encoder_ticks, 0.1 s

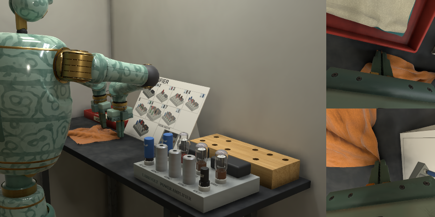R joints 85 26 -102 85 104 -84 21, 509 -129 20, 1 0 -100, 91 -42 1, 2. L joints 89 -3 -117 41 124 -72 39, 605 26 20, 8 -5 -100, -42 -91 1, 2. Torso joints 317. Base. Camera -1175 -1176 624, 87 43 -24, 44 -90 0
3017,2348,883,3015,3227,1090,2288,2,3064,2010,714,2513,3454,1234,2486,2,317,0,0,2048

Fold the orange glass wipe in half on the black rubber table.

3016,2347,883,3011,3226,1090,2285,4,3061,2008,715,2507,3454,1234,2483,3,317,0,0,2048
